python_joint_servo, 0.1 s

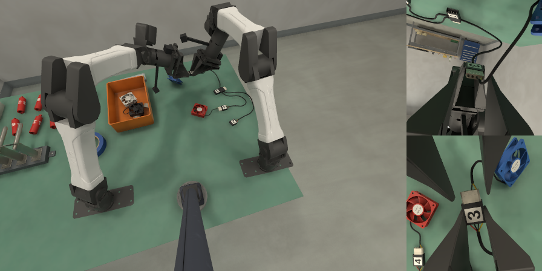R joints 9 48 49 86 60 89, 491 -106 110, -13 49 -87, 98 17 -5, 23. L joints 31 34 80 14 47 -26, 485 -72 117, 14 -88 -45, 98 18 -4, 36. Camera -97 -15 627, 46 -11 -88, -23 -97 0
right.servo_j([0.160, 0.844, 0.851, 1.503, 1.048, 1.560])
right.gripper.move(0.023)
left.servo_j([0.536, 0.591, 1.399, 0.251, 0.815, -0.449])
left.gripper.move(0.036)

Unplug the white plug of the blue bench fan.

right.servo_j([0.158, 0.844, 0.851, 1.502, 1.048, 1.561])
right.gripper.move(0.019)
left.servo_j([0.538, 0.599, 1.388, 0.252, 0.815, -0.445])
left.gripper.move(0.015)
